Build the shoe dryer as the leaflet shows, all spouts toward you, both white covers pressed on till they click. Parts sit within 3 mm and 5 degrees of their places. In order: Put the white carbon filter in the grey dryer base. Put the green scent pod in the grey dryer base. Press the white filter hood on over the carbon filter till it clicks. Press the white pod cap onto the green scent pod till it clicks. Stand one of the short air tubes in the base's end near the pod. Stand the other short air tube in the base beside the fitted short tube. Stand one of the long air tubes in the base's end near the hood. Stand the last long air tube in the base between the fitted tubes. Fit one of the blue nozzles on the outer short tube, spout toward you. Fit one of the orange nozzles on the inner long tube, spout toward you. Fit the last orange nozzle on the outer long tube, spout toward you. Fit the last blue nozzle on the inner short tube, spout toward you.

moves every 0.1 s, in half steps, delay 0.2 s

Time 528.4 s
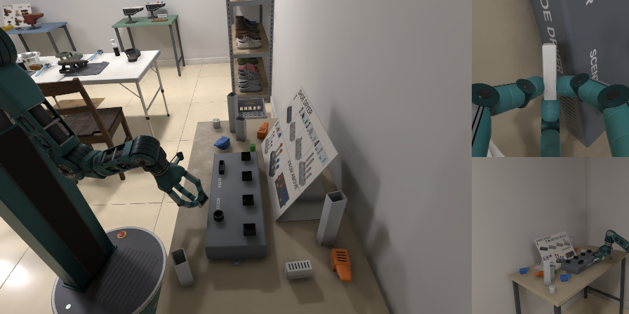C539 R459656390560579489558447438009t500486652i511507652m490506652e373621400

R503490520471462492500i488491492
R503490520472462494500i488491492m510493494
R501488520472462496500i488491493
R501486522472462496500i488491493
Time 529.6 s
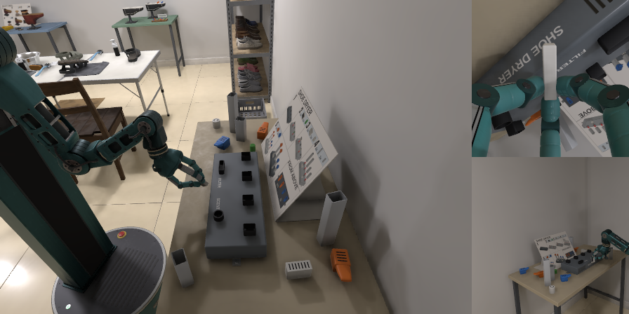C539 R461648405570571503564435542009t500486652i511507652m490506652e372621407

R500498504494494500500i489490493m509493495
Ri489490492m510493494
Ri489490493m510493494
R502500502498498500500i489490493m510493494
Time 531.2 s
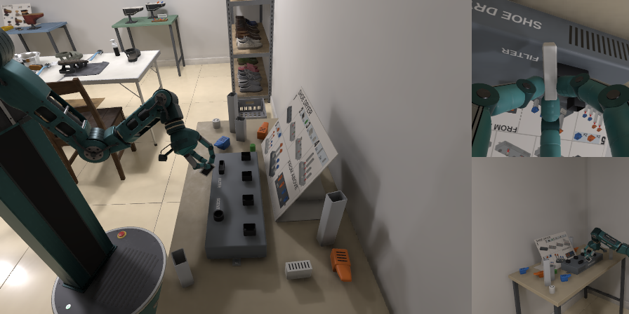C539 R468643420549587507508488599009t500486652i512507652m490506652e384616416

R515494521475462516500i489489492m509494494
R515494521477462518500i489489492m509494494
R515494519477462518500i489489493m509494495
R515496517479462519500i489489493m509494495
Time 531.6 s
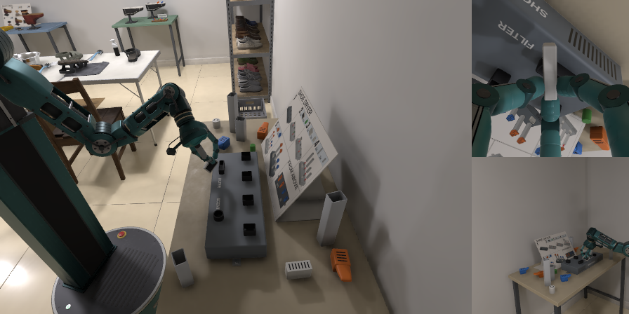C539 R471642424537593502479506598009t500486652i512507652m490506652e390613420

R515496517479462521500i489489493m509494495
R515496517481462521500t501511494i489489492m509494494
R515500515483464523500t501511494i489489492m509494494
R513502513484464525500t501511494i489489492m509494495
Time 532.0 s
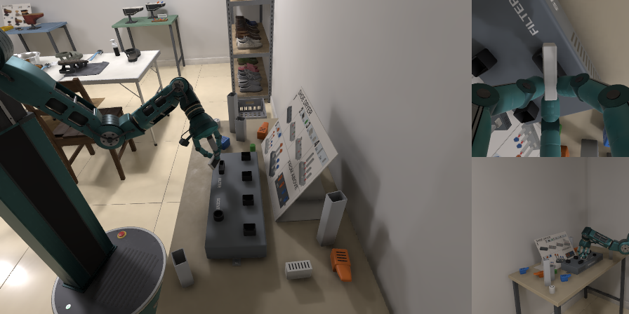C539 R474641428522597494450516585009t500486652i512507652m490506652e396609424

R511502511486464527500t501511494i489489492m508494495
R511504511490466529500i489489492m508494495
R509504507492470527500i489489492m508494495
R506506506494476524500t501511495i489489493m508494495
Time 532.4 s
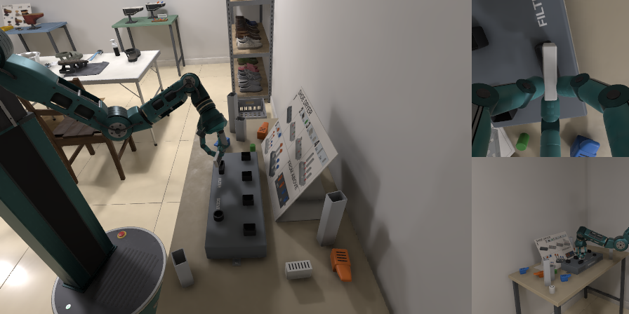C539 R477642431504599487426512566009t500486651i512507652m490506652e403602427

R506510506497484518500i489489492m508494495
R505512508499490510500i489489492m508494495
Rt501511494i489489492m508494495
R500502502t501511494i489489492m508494495
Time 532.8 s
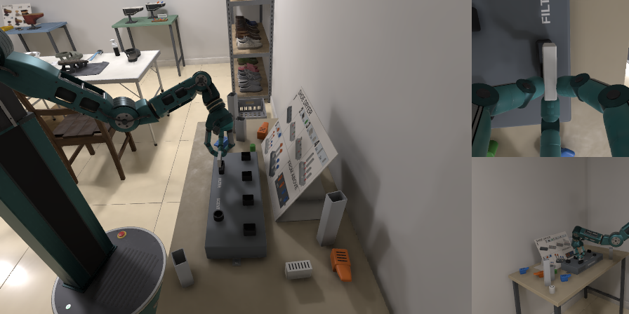C539 R478644432491598482415502553009t500486652i512507652m490506652e408597428

Rt501511494i489489492m508494495
R500500500t501511494i489489492m508494495
R500500500500500500500t501511494i489489492m508494495
R500504502496498500500t501511494i489488492m508494495
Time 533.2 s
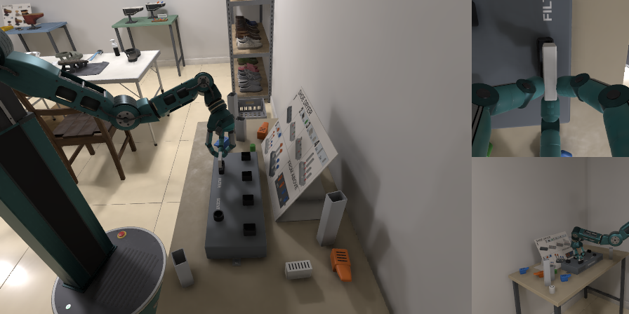C539 R478644433490598482415501552009t500486651i511507652m490506652e408597428

R500508502492498501500i489488492m508494495
R500510502490498501500t501511495i489488493m508494496
R500512504492498503500t501511495i489488493m508494496
R500510502t501511494i489488492m508494495
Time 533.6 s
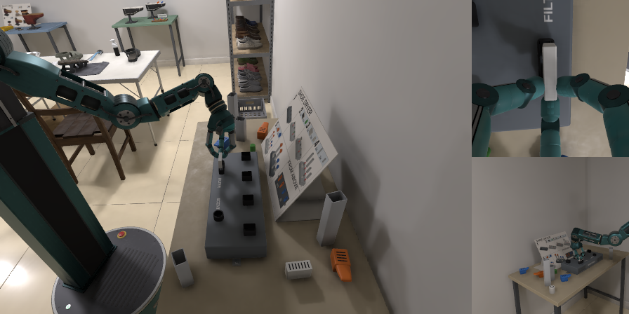C539 R478646433490597477414503551009t500486651i511507652m490506652e408597430

R500510500t501512494i489488492m508494495
R498514500t501512494i489488492m507494495
R500500500500500500500t501511495i490488493m507495496
Rt501511495i490488493m506495497
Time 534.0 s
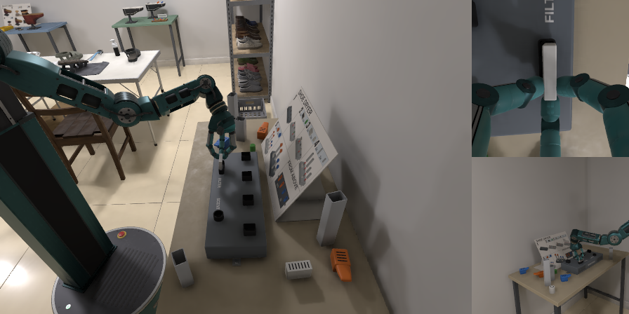C539 R478647433490596475414504550008t500486652i511507652m491505651e408596431

Ri490488493m506495497
Rt501511494i489488492m506495496
Ri489488492m506495496
Rt501512494i489488492m506495497
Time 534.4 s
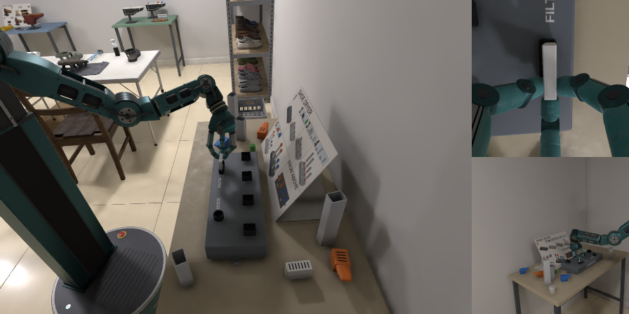C539 R478647433489596475414504550008t500486652i511507652m491505651e408596431

Rt501511494i490488492m506495496
R498496500i490488493m506495497
R498492500i490488493m506495497
R500496502500500498500t501510495i491489493m504496498
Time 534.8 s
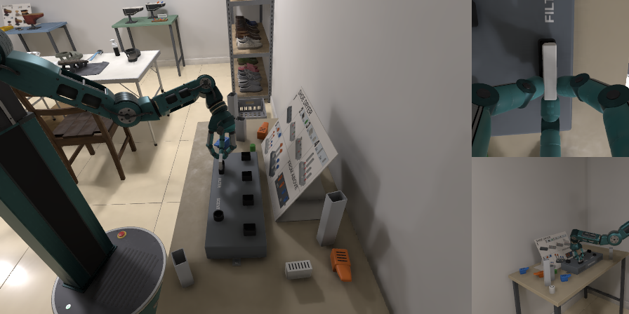C539 R478646433489596475414504551008t500486652i511507652m491505651e408596430

R500504502498500498500t501508497i493491495m502497499
R500508502498500498500t501508496i493491495m502497499
Rt501509495i493491494m502497498
Rt501510495i491490494m504496498
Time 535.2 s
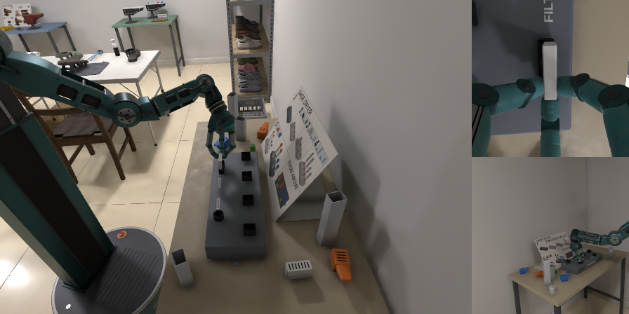C539 R478646433491596474414505550009t500486652i512507652m490506652e408596431

Rt501511494i490489493m505495496
Rt501510495i491489494m504496498
R500502498504500500500t501511494i489489493m506495497
R500500498510500499500t501510495i491489494m504496498
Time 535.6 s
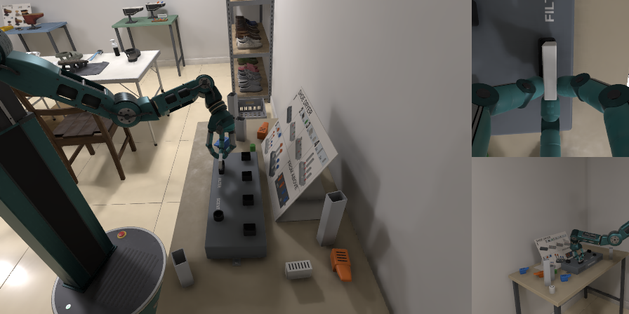C539 R478647433491596474414505550008t500486651i512507652m491505651e408596431

R500502496512500501500t501511495i489488493m505495497
R500504494512502501500t501508496i492491495m502497499
R500506498508502501500t501509495i492490494m503497498
R498510500t501510495i491490494m504496497
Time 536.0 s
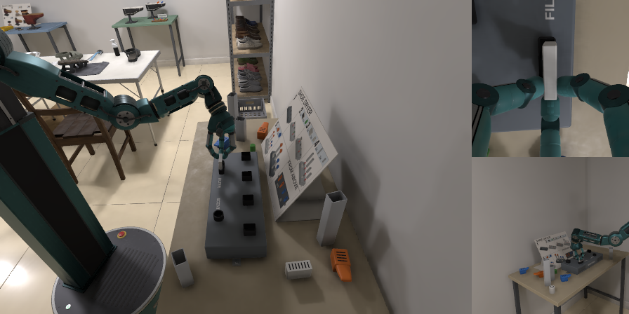C539 R478647433490598482414501551009t500486652i512507652m491505652e407598428

R498514500t501511494i490489493m506495496
R502500500t501511494i489488492m506495496
R500500500t501511495i490489493m505495497
Rt501511495i490488493m505495497
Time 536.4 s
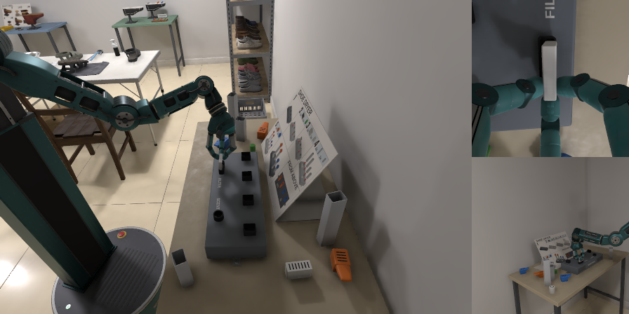C539 R478647433490598483414500551008t500486651i511507651m491505651e408597428

Rt501511495i490488493m505495497
R498500500t501511494i490488493m505495497
Rt501511494i489488492m505495497
Rt501510495i490488493m504496498
